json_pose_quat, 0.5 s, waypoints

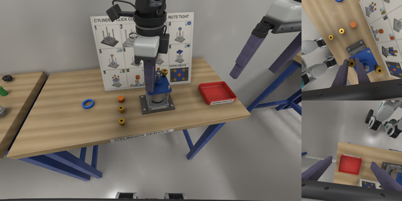R 455 -313 197, 0 0 -100, -21 98 0, 128. L 447 5 144, 0 0 -100, 99 -16 0, 23. Base. Head 0 50. Camera 147 1 424, 64 1 -77, 1 -100 0
{"right": {"position": [0.455, -0.313, 0.197], "rotation": [0.002, 0.105, -0.994, -0.001], "gripper": 0.128}, "left": {"position": [0.447, 0.005, 0.144], "rotation": [0.002, 0.763, 0.646, 0.000], "gripper": 0.023}, "base": [0.000, 0.000, 0.000], "head": [0.009, 0.878]}

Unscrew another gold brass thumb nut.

{"left": {"position": [0.446, 0.005, 0.144], "rotation": [-0.002, 0.655, 0.755, 0.004], "gripper": 0.033}}
